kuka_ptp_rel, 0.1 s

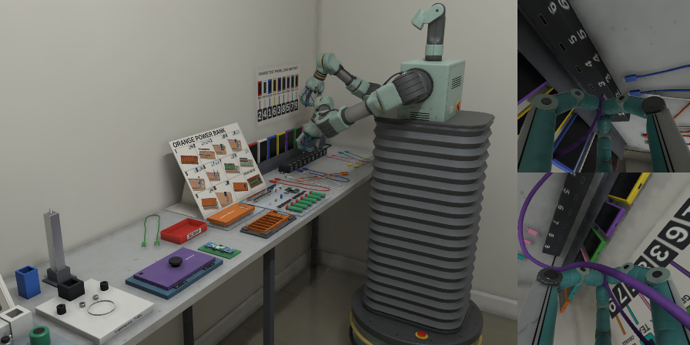R joints 66 22 -34 83 89 -135 79, 672 -223 277, 44 0 -90, 90 1 44, 7, tips 0 -9 131, 11 5 133, -12 6 132. L joints 60 -5 -67 69 67 -111 99, 598 -75 91, 39 3 -92, -92 -1 -39, 9, tips 0 6 132, 14 -7 133, -14 -7 133. Torso joints 386. Base. Camera -467 1975 679, 52 -80 -29, -84 -54 0

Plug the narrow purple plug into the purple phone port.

R: PTP_REL {A1 0.03, A2 -0.03, A3 0.05, A4 -0.18, A5 -0.16, A6 0.16, A7 -0.24}
R: GRIP(6.6)
L: PTP_REL {A1 0.78, A2 -1.35, A3 -0.01, A4 -5.18, A5 -1.49, A6 4.19, A7 -3.81}
L: GRIP(6.1)
